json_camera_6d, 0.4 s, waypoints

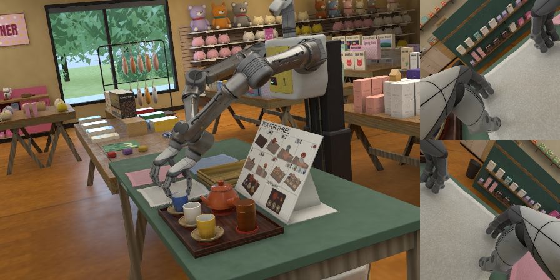R -188 179 1924, 9 97 21, -90 17 -41, 50, tips 13 18 134, 25 84 135, 7 84 136, -11 85 132. L -121 209 1758, 8 98 20, 95 -14 28, 50, tips 13 -18 134, 25 -84 135, 6 -84 135, -12 -85 132. Base. Camera 593, -11 -97 -21
{"right": {"position": [-0.188, 0.179, 1.924], "rotation": [0.430, 0.152, -0.890, -0.899, 0.166, -0.405], "gripper": 0.050, "thumb": [0.013, 0.018, 0.134], "index": [0.025, 0.084, 0.135], "middle": [0.007, 0.084, 0.136], "ring": [-0.011, 0.085, 0.132]}, "left": {"position": [-0.121, 0.209, 1.758], "rotation": [-0.298, -0.171, 0.939, 0.951, -0.140, 0.277], "gripper": 0.050, "thumb": [0.013, -0.018, 0.134], "index": [0.025, -0.084, 0.135], "middle": [0.006, -0.084, 0.135], "ring": [-0.012, -0.085, 0.132]}, "base": [0.000, 0.000, 0.000]}

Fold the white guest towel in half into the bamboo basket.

{"right": {"position": [-0.189, 0.179, 1.927], "rotation": [0.429, 0.152, -0.890, -0.899, 0.166, -0.405], "gripper": 0.049, "thumb": [0.013, 0.018, 0.134], "index": [0.025, 0.084, 0.135], "middle": [0.007, 0.084, 0.136], "ring": [-0.011, 0.085, 0.132]}, "left": {"position": [-0.121, 0.208, 1.759], "rotation": [-0.298, -0.171, 0.939, 0.951, -0.140, 0.276], "gripper": 0.050, "thumb": [0.014, -0.018, 0.134], "index": [0.025, -0.084, 0.135], "middle": [0.007, -0.084, 0.135], "ring": [-0.012, -0.085, 0.132]}, "base": [0.000, 0.000, 0.000]}
